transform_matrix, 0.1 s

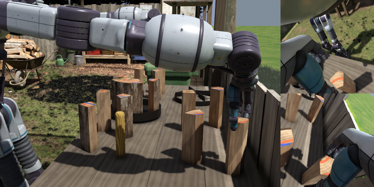R 887 -443 1033, 0 0 -100, 53 85 0, 76, tips 21 8 153, 30 105 155, 6 103 155. L 597 503 1116, 1 0 -100, 79 61 0, 91, tips 22 -2 153, 30 -113 154, 6 -114 154. Base. Camera 563 -1286 1344, 2 97 -26, 100 -2 -1
right matrix: -0.848 0.529 0.001 0.887 0.529 0.848 0.000 -0.443 -0.001 0.001 -1.000 1.033; gripper: 0.076; thumb: 0.021 0.008 0.153; index: 0.030 0.105 0.155; middle: 0.006 0.103 0.155
left matrix: -0.614 0.789 0.005 0.597 0.789 0.614 0.000 0.503 -0.004 0.004 -1.000 1.116; gripper: 0.091; thumb: 0.022 -0.002 0.153; index: 0.030 -0.113 0.154; middle: 0.006 -0.114 0.154
base: 0.000 0.000 0.000

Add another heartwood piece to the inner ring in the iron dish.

right matrix: -0.848 0.529 0.003 0.887 0.529 0.848 -0.001 -0.443 -0.003 0.000 -1.000 1.030; gripper: 0.068; thumb: 0.021 0.012 0.154; index: 0.030 0.101 0.155; middle: 0.006 0.098 0.155
left matrix: -0.614 0.789 0.006 0.596 0.789 0.614 0.000 0.503 -0.004 0.004 -1.000 1.116
